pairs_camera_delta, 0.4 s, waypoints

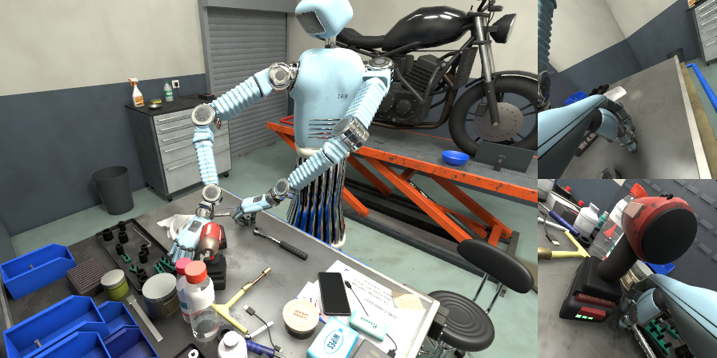R -251 288 913, -3 88 47, -40 42 -81, 14, tips 16 75 127, 25 102 127, 6 110 128, -11 103 123, -28 106 106. L -84 171 1146, 3 83 55, 99 6 -14, 21, tips 16 -70 128, 25 -107 127, 6 -108 127, -11 -108 123, -28 -110 106. Camera 702, -1 -89 -46

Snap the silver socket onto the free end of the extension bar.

R: position x=+14 y=-14 z=+25 rotation rx=+0.4 ry=+4.6 rz=+2.6 grip=-1 thumb thumb_x=+0 thumb_y=-2 thumb_z=+0 index index_x=+0 index_y=+2 index_z=+0 middle middle_x=+0 middle_y=-6 middle_z=-1 ring ring_x=+0 ring_y=+2 ring_z=+0 little little_x=+0 little_y=+3 little_z=+0 | L: position x=+0 y=+0 z=+0 grip=-20 thumb thumb_x=+1 thumb_y=-18 thumb_z=-5 index index_x=-1 index_y=+9 index_z=-2 middle middle_x=+0 middle_y=+4 middle_z=-1 ring ring_x=+0 ring_y=+3 ring_z=+0 little little_x=+0 little_y=+2 little_z=+0
